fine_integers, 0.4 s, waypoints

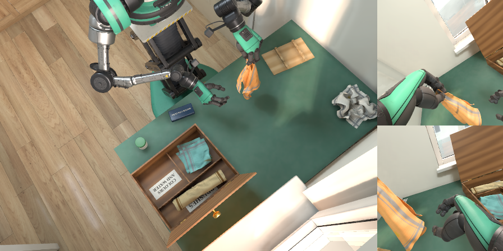R 481 -5 964, 31 76 -57, 93 -37 1, 30, tips 15 24 125, 24 69 125, 6 70 125, -10 40 66, -21 39 59. L 505 98 1157, 17 2 -98, -98 -9 -18, 0, tips 15 -44 123, 24 -52 125, 6 -53 124, -10 -43 56, -22 -42 51. Base. Camera 951 -352 2203, -34 11 -93, 59 80 -12
48127,-473,96397,-19919,-13586,-10461,3033,1469,2418,12454,2367,6920,12535,620,6983,12487,-983,4012,6619,-2101,3860,5927,50503,9789,115737,-22185,20234,-1717,0,1537,-4367,12277,2378,-5248,12458,595,-5326,12447,-1006,-4332,5579,-2189,-4185,5071,0,0,0

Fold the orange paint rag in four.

48110,-454,96394,-19919,-13586,-10461,3065,1465,2429,12454,2320,6932,12475,635,7042,12494,-993,4029,6563,-2067,3862,5925,50501,9788,115743,-22187,20231,-1717,0,1678,-5751,11690,2162,-4441,12120,538,-4633,12088,-1018,-4358,5565,-2121,-4106,5129,14,1,0
